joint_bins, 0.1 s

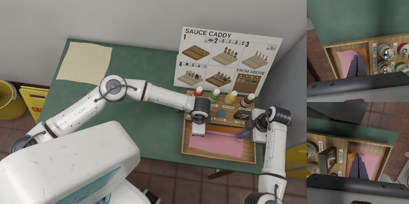R joints 84 37 -83 56 -88 93 -98, 579 -309 869, -7 11 -99, -89 -45 2, 2. L joints 96 -12 -106 58 -76 71 4, 494 -140 867, 6 -13 -99, 89 45 -1, 3. Torso joints 323. Base. Camera 144 -129 1838, 33 21 -92, 57 -82 1

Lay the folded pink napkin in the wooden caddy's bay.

128 126 128 125 128 128 127 36 128 128 128 128 128 128 127 36 128 128 128 128
